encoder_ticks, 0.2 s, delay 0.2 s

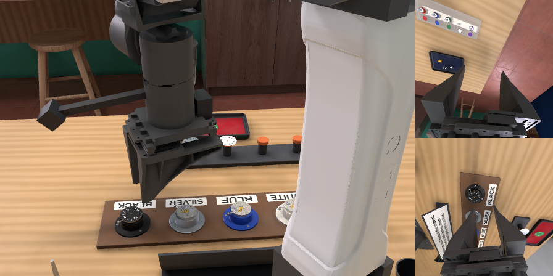R joints 25 3 118 59 90 100, 298 -141 852, 0 0 -100, 97 26 0, 38. L joints 0 22 79 77 90 2, 395 296 913, 3 0 -100, -4 100 0, 75. Camera -127 -162 1194, 83 -12 -54, -15 -99 -1
2332,2079,3386,2724,3071,3184,38,2051,2303,2948,2924,3070,2076,75

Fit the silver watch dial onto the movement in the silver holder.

2216,2201,3204,2786,3071,2888,38,2051,2303,2948,2924,3070,2076,75
